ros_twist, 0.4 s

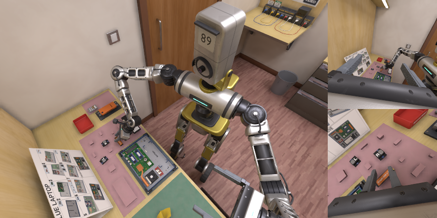R 402 -381 56, 49 -46 -74, -71 -70 -3, 32. L 453 205 530, 5 -100 -7, -100 -4 -3, 110. Base. Camera 596 182 1020, -46 -38 -80, -61 79 -3

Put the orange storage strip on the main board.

right_twist: {linear: {x: 0.000, y: -0.003, z: 0.001}, angular: {x: 0.05, y: 0.04, z: -0.67}}
right_gripper: {position: 0.032}
left_twist: {linear: {x: 0.000, y: 0.000, z: 0.000}, angular: {x: 0.00, y: 0.00, z: 0.00}}
left_gripper: {position: 0.110}
cmd_vel: {linear: {x: 0.000, y: 0.000}, angular: {z: 0.000}}
